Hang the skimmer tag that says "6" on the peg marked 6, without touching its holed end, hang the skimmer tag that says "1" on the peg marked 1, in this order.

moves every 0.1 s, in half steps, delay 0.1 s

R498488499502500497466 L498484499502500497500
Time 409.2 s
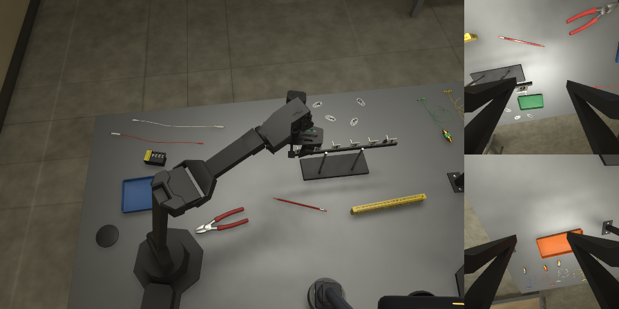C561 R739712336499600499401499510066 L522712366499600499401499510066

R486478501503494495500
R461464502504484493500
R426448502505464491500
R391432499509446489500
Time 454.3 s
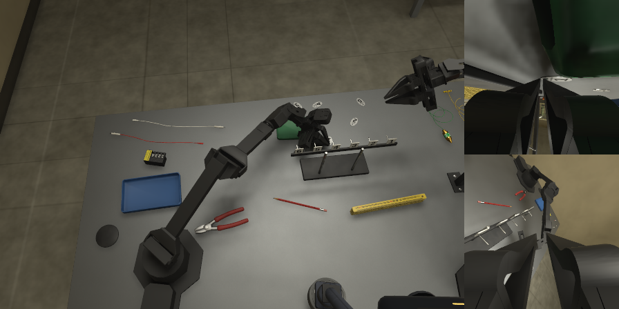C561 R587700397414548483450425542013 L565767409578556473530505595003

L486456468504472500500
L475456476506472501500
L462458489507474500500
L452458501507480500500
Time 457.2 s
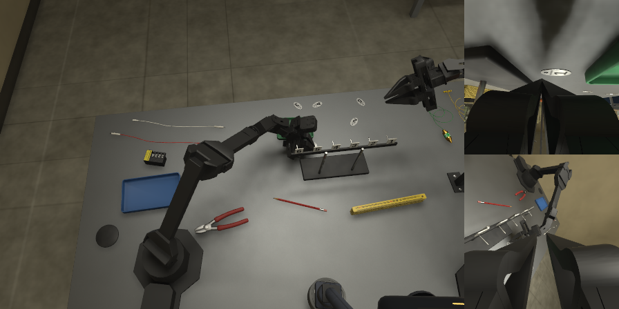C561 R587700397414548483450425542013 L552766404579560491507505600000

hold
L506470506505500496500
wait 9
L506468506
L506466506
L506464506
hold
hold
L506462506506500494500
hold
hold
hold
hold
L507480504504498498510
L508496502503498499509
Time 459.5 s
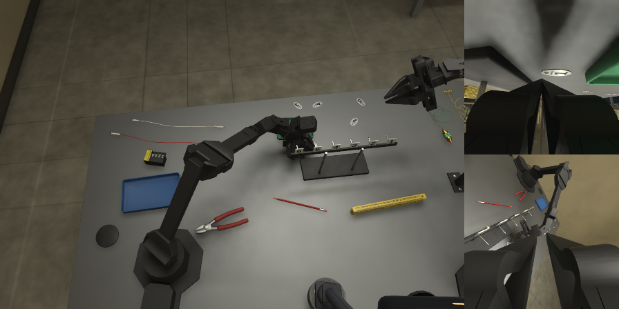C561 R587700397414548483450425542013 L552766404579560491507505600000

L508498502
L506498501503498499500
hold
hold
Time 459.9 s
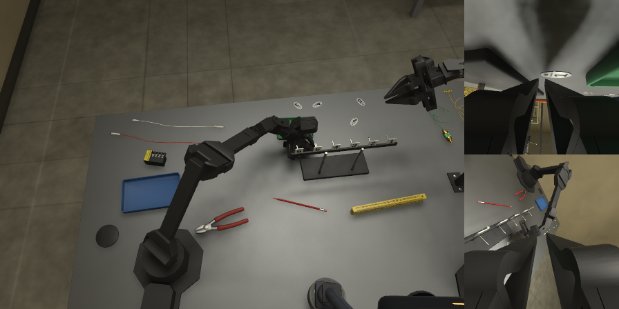C561 R587700397414548483450425542013 L553767404579561492506504600008

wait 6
L504494498
L504498498500500500500
L502502497
L501504498
L501508498497500501500
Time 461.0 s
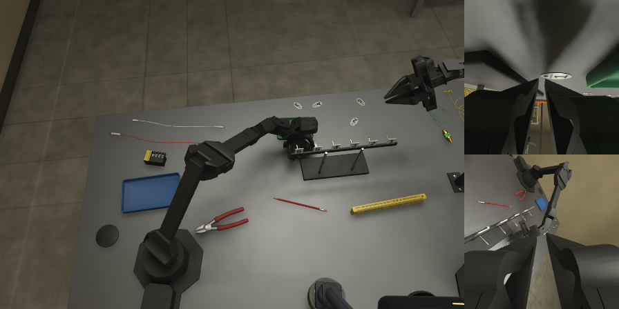C561 R587700397414548483450425542013 L553768404579561492506504600008

L500512500
L500512500
hold
L501512498499500502500
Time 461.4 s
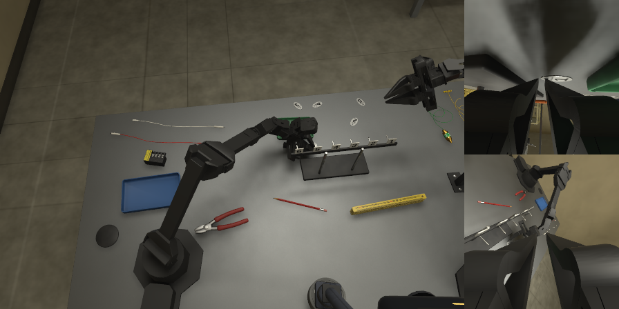C561 R587700397414548483450425542013 L552768404579561492506505600009

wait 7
L501512498501500503497
hold
hold
hold
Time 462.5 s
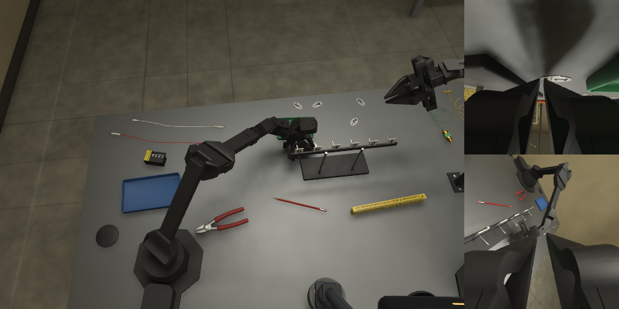C561 R587700397414548483450425543013 L552768404579561492506506600005

hold
hold
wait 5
L477490500503498499500
L454472502504494498500
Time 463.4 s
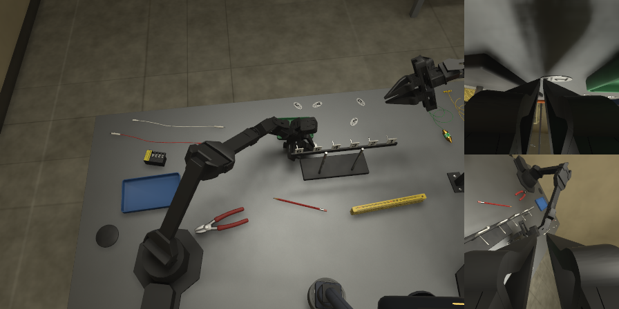C561 R587700397414548483450425543013 L553768404579561492505505600004

L427470500505492499500
L413470501505488499500
L406472504505482499500
L404474507505478499500
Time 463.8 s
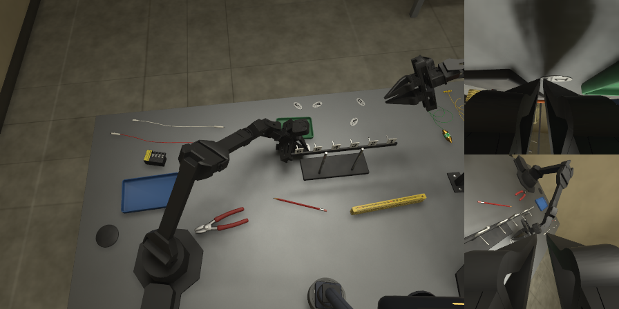C561 R587700397414548483450425543013 L544768403579561494503505600004

L404474512505474499496
L404474512504472500500
L403474514504472500500
L404474516506472501508
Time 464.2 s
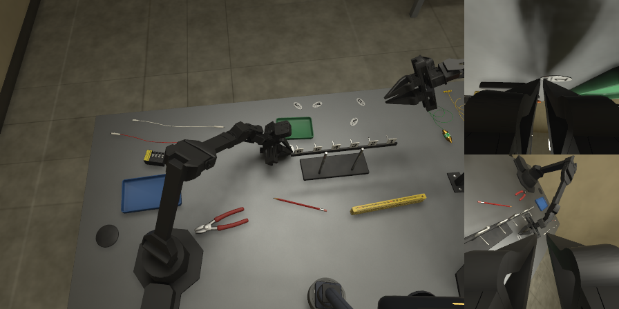C561 R587700397414548483450425543013 L530769403579561504491505600004

L405474522507472500500
L404476526506474501500
L406476527504474500500
L409476527504476500500
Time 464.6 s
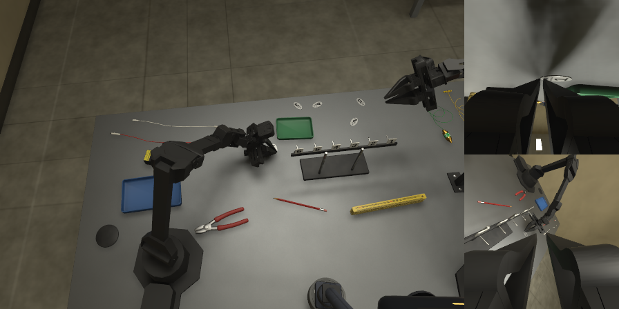C561 R587700397414548483450425543013 L517769405577563513479505598004

L411478523505480499500
L412478521507484500500
L411478523507486500500
L409476527506488501500
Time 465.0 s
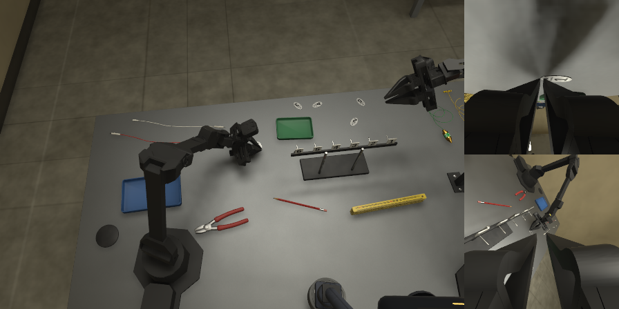C561 R587700397414548483450425543013 L502769408574563523468504595004

L411468539510488499500
L412464552513490498500
L412480552508490498500
L414496546503490499500
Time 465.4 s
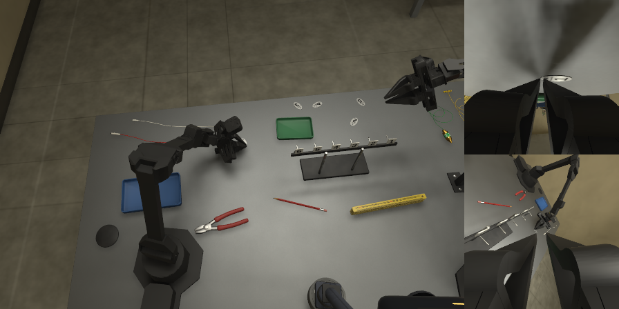C561 R587700397414548483450425543013 L489769412572564528462503592004

L415502540500490500508
L415504532500492500508
L413500531502492501490
L411500530502490501500
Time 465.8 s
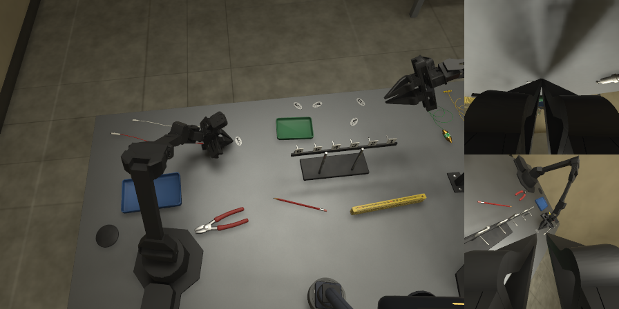C561 R587700397414548483450425543013 L477769417571563531458503591000

L430500527
L500482507505500499500
hold
hold
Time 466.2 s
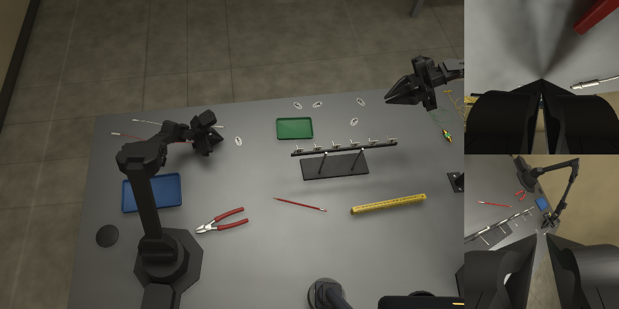C561 R587700397414548483450425543013 L469769419571563532456503590000

L513484501
hold
hold
hold
hold
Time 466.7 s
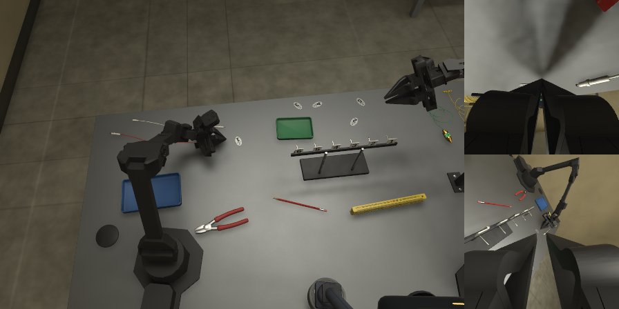C561 R587700397414548483450425543013 L472769419571563532457503590000

hold
hold
hold
L502484504
L501480505
L502478508505500499500
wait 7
L515464498505500499510
L532452489505502499509
L559456487505510496500
L578464491507516492500
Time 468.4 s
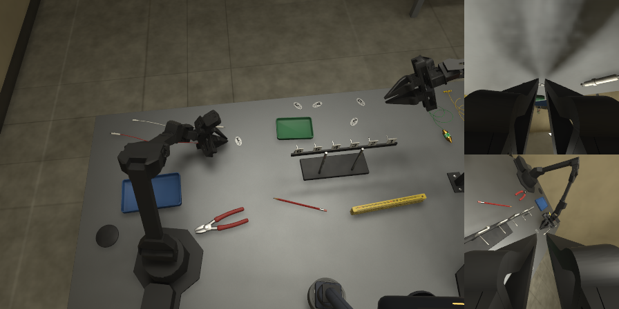C561 R587700397414548483450425543013 L473769418571563531457504590008

L577478497
L565484504508510495500
L544492505
hold
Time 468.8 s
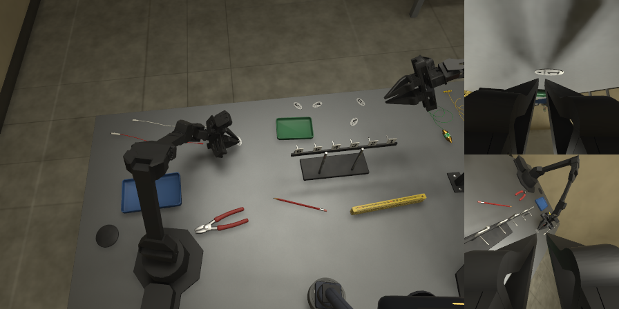C561 R587700397414548483450425543013 L485767415575561526464504593008

hold
hold
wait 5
L505486510507516497500
L508482510509534496500
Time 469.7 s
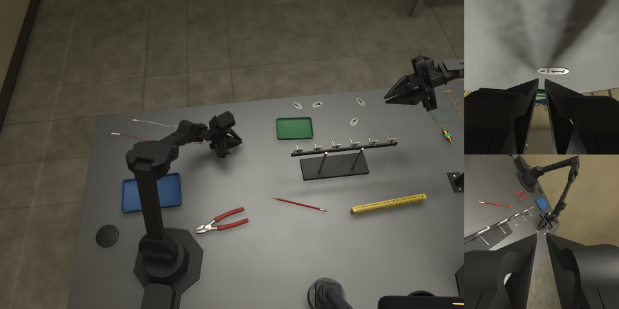C561 R587700397414548483450425543013 L487767415575561526465504594008

L507480504509556496500
L503482499508570498500
L501486494508580498500
L502490492508582498500
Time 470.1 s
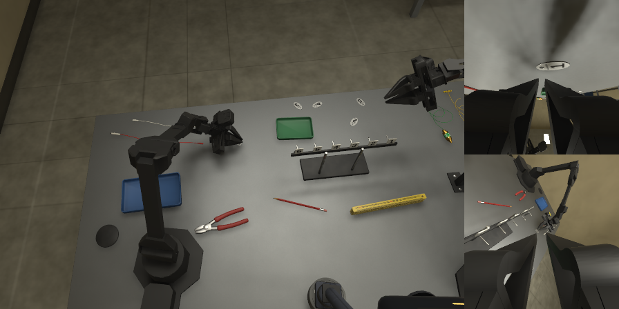C561 R587700397414548483450425543013 L488765415581559505494501600008

L500494493505572499500
L495496497504558500500
L496494500504538500500
L499492502504522500500
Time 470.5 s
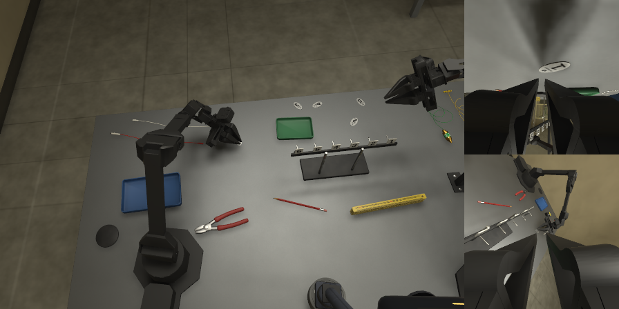C561 R587700397414548483450425543013 L487766413577559476531499595008

hold
hold
hold
L503488507
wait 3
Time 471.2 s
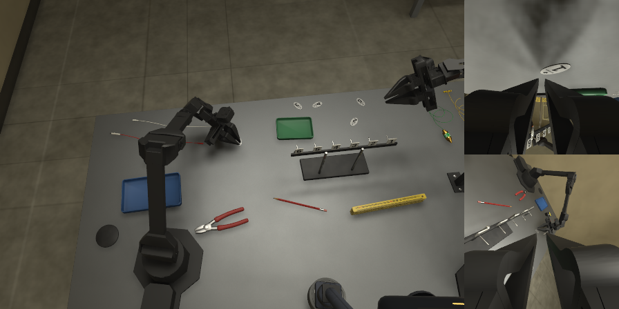C561 R587700397414548483450425543013 L487766412575559471537499593008

L503492507501502498500
L504496505
L504500505
L504500505501500498500
L504500505501500498500
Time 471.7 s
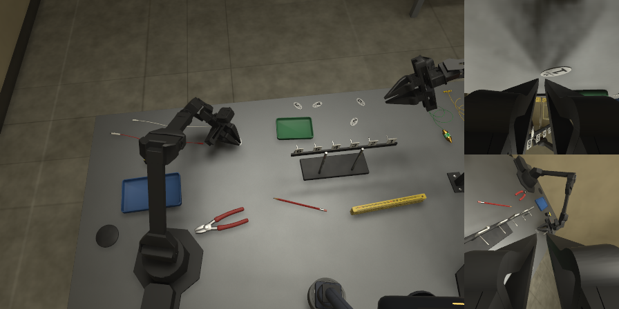C561 R587700397414548483450425543013 L487767412575559470537500593008

L504498505
L504496505501500498500
hold
hold
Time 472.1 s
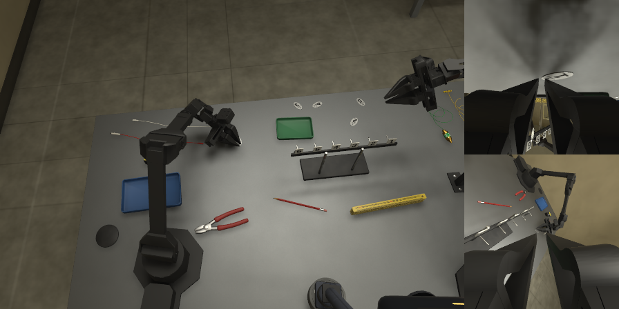C561 R587700397414548483450425543013 L487768412575559470537501593008

hold
hold
hold
hold
hold
L499502502502500501500
L496510500501498503500
L494512499
L494512499500498504500
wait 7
L495512497500500504497
hold
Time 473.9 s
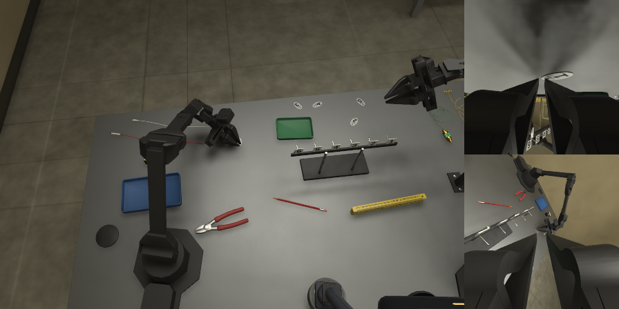C561 R587700397414548483450425543013 L487768412575558470536501593008

hold
hold
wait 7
L468502511504482505500
L442492526507466504500
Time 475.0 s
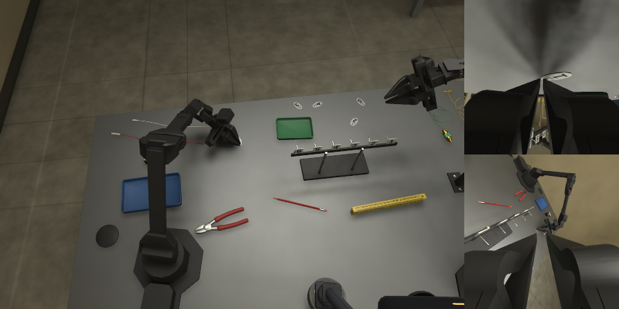C561 R587700397414548483450425543013 L487768412576558470536501593004

L415492532507450504500
L402494534504442505500
L403494532501440505500
L402494530501442505500
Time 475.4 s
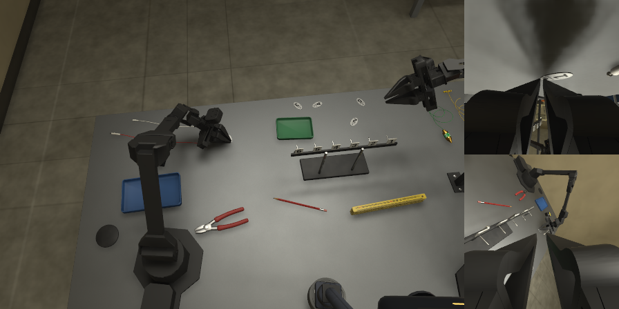C561 R587700397414548483450425543013 L477769416580559490512500599004

L400496530501444505500
L400496530501446505507
L403498525499450506500
L407502518499456506500
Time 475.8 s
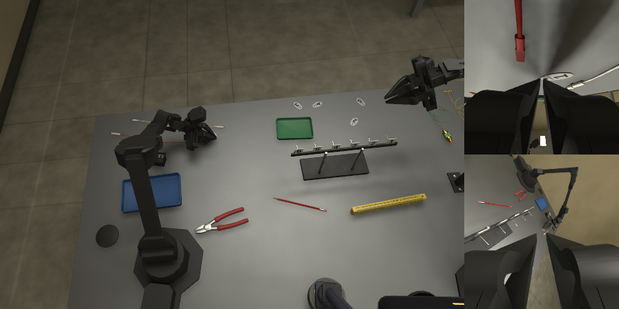C561 R587700397414548483450425543013 L462769421578560514482501598004

L406506513499468506500
L402510511499478506500
L400510510
L400508507500492504500
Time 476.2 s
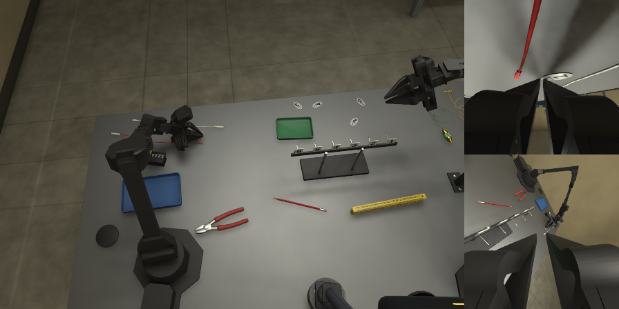C561 R587700397414548483450425543013 L449769424574561526465502594004

L402506508500496504500
L402506508501496503500
L400506510
L402506508501498503500
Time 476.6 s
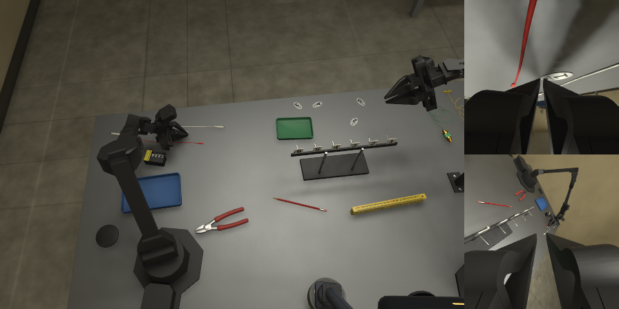C561 R587700397414548483450425543013 L435769425573562529462501593004

L400506507
L400506507
L402506504501498503500
L401506501
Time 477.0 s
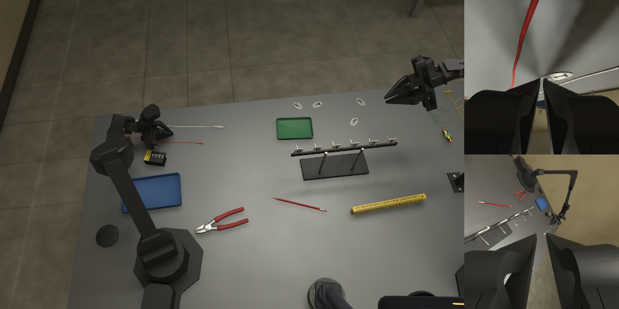C561 R587700397414548483450425543013 L421769427572562530462500592004

L401506501501496503500
L398508501501496503500
L398508506501492503500
L399506511500486500500
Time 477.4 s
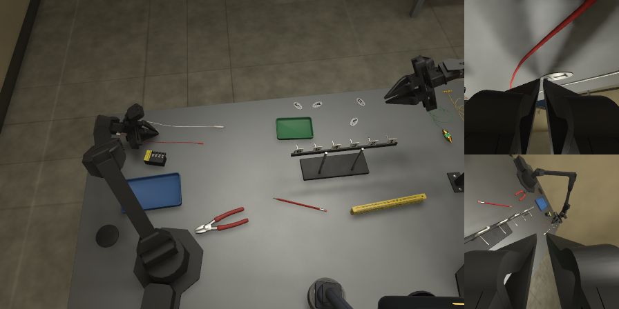C561 R587700397414548483450425543013 L409769427572562531460500592004

L401504517500482500500
L400502521500478500500
L399500523499476502500
L401500524499472502500
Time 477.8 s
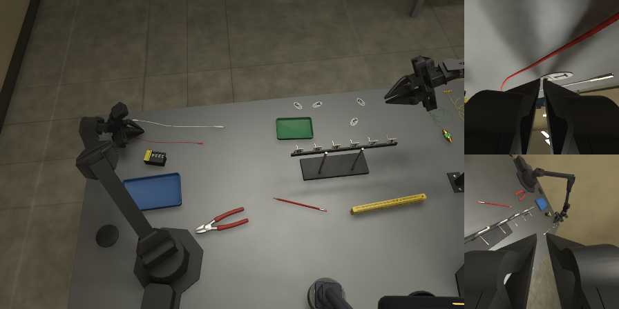C561 R587700397414548483450425543013 L393769430569561539451500587004

L401500524500470500500
L403500525502466501500
L399500523502462501500
L401502520502460501500
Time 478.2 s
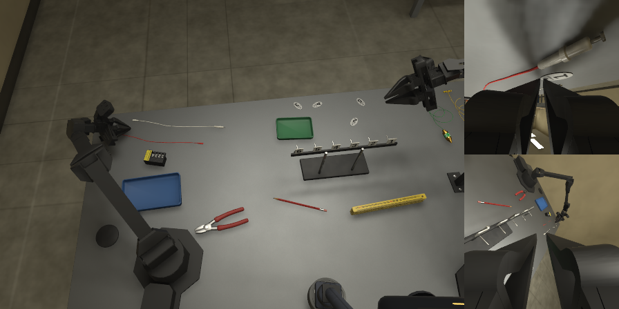C561 R587700397414548483450425543013 L381769433564561547440501580004

L406504513500462500500
L416508507497466501500
L438508502497476501500
L459508498499484502500
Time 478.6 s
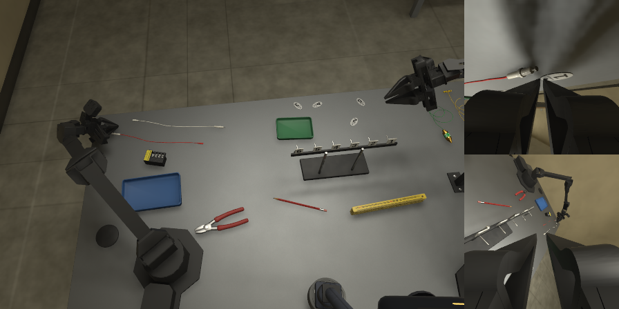C561 R587700397414548483450425543013 L367768436553561560424502565004

hold
L485508498
hold
hold
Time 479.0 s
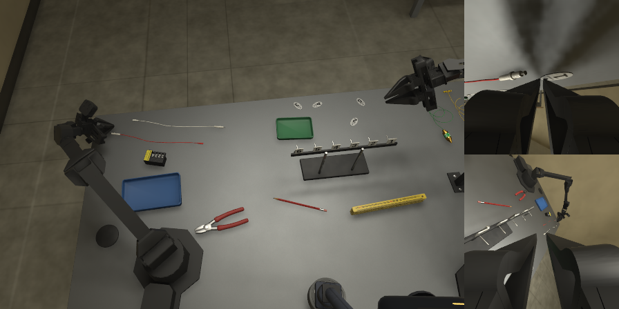C561 R587700397414548483450425543013 L363768436550561562421502562004

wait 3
L479506496499496502500
L465504493499492502500
L455494482499488502500
L454486472498484503500
L457484462500482504500
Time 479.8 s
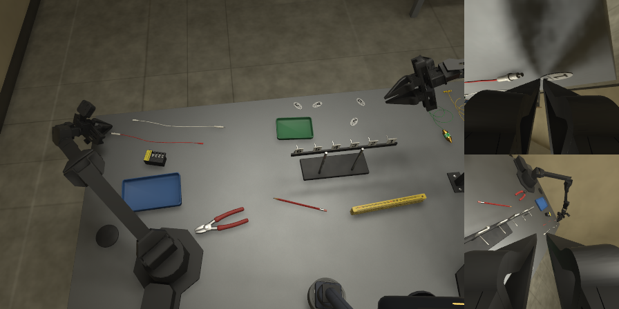C561 R587700397414548483450425543013 L361768436548561563420502560004

L467482454500482504500
L475484449501482505500
L480486448501482505500
L484488446501484505500
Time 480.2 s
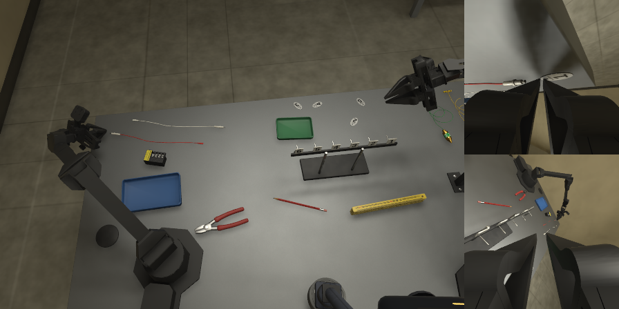C561 R587700397414548483450425543013 L357769431544561566415503553004

L487490445500484504500
L488490443500484504500
L490492443498482503500
L490492443498482503500
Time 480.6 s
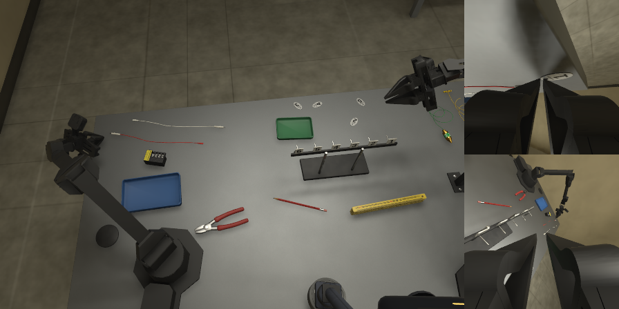C561 R587700397414548483450425543013 L355769423537561570411502546004

L491492441498482503500
L492492444498484503500
L493492446498486503500
L495492462500490504500
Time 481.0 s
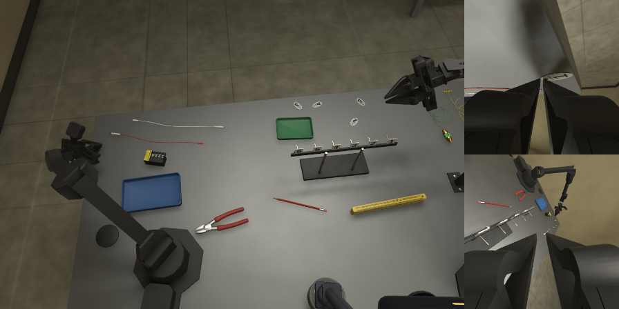C561 R587700397414548483450425543013 L354769414530561573407503536004

L497490475
hold
hold
hold
